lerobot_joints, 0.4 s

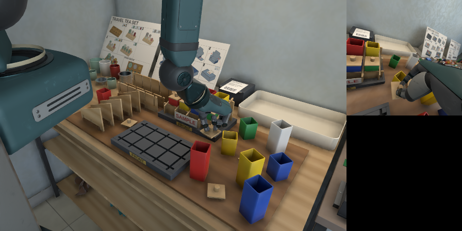R joints 42 51 133 -44 26, 401 -265 112, 25 13 -96, 47 -88 0, 3, tips 15 34 124, 16 58 126, 6 44 68. Torso joints 748. Base. Camera -184 -377 498, 80 32 -51, 37 -93 0
{"j1.pos": 41.6, "j2.pos": 51.3, "j3.pos": 132.9, "j4.pos": -44.2, "j5.pos": 25.9, "grip.pos": 3, "thumb_x.pos": 15.0, "thumb_y.pos": 33.5, "thumb_z.pos": 124.5, "index_x.pos": 16.1, "index_y.pos": 58.1, "index_z.pos": 125.9, "middle_x.pos": 6.4, "middle_y.pos": 44.0, "middle_z.pos": 68.2, "t1.pos": 747.8, "forward.pos": 0.0, "left.pos": 0.0, "turn_left.pos": 0.0}

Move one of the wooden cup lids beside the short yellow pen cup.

{"j1.pos": 50.1, "j2.pos": 60.8, "j3.pos": 126.2, "j4.pos": -47.0, "j5.pos": 25.6, "grip.pos": 0, "thumb_x.pos": 16.9, "thumb_y.pos": 41.1, "thumb_z.pos": 122.2, "index_x.pos": 16.9, "index_y.pos": 51.4, "index_z.pos": 123.6, "middle_x.pos": 6.4, "middle_y.pos": 44.0, "middle_z.pos": 65.4, "t1.pos": 747.9, "forward.pos": 0.0, "left.pos": 0.0, "turn_left.pos": 0.0}
